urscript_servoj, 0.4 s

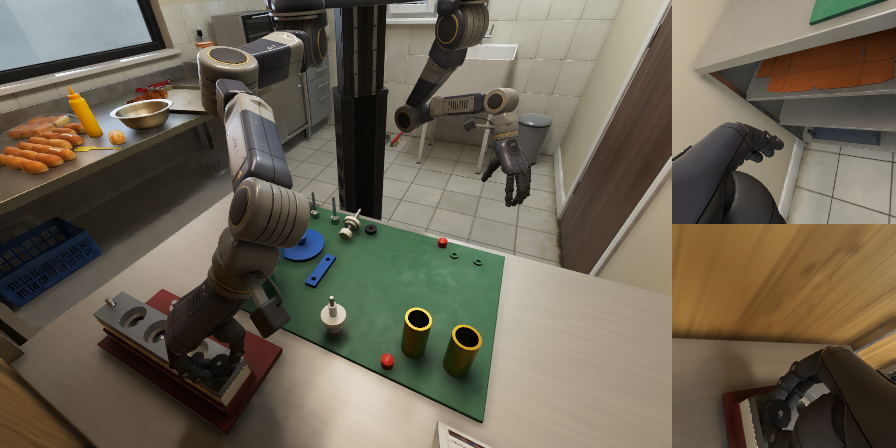R joints 30 86 -108 32 65 -76 93, 653 -464 923, 0 0 -100, 12 -99 0, 21, tips 14 28 124, 23 65 125, 6 64 125, -10 42 56, -22 42 51. L joints 18 -23 10 130 18 -77 -25, 303 270 832, -9 0 -100, -100 0 9, 96, tips 15 12 123, 21 -106 124, 4 -106 125, -13 -107 122, -28 -104 102. Torso joints 592. Base. Camera 898 -340 1321, -76 17 -63, 26 96 -6
servoj([0.5272, 1.5082, -1.8782, 0.5630, 1.1340, -1.3347, 1.6260]) # right
rq_move(199) # right
set_thumb([0.014, 0.028, 0.124]) # right
set_index([0.023, 0.065, 0.125]) # right
set_middle([0.006, 0.064, 0.125]) # right
set_ring([-0.010, 0.042, 0.056]) # right
set_little([-0.022, 0.042, 0.051]) # right
servoj([0.3092, -0.4080, 0.1687, 2.2616, 0.3061, -1.3514, -0.4393]) # left
rq_move(0) # left
set_thumb([0.015, 0.012, 0.123]) # left
set_index([0.021, -0.106, 0.124]) # left
set_middle([0.004, -0.106, 0.125]) # left
set_ring([-0.013, -0.107, 0.122]) # left
set_little([-0.028, -0.104, 0.102]) # left
set_torso([0.592])
set_base([0.000, 0.000, 0.0000])

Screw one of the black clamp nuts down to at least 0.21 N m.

servoj([0.4824, 1.4974, -1.8674, 0.4848, 1.1391, -1.3703, 1.6473]) # right
rq_move(179) # right
set_thumb([0.015, 0.024, 0.125]) # right
set_index([0.024, 0.070, 0.126]) # right
set_middle([0.006, 0.068, 0.125]) # right
set_ring([-0.009, 0.041, 0.057]) # right
set_little([-0.021, 0.041, 0.051]) # right
servoj([0.3096, -0.4083, 0.1696, 2.2614, 0.3076, -1.3513, -0.4402]) # left
set_base([0.000, 0.000, 0.0004])
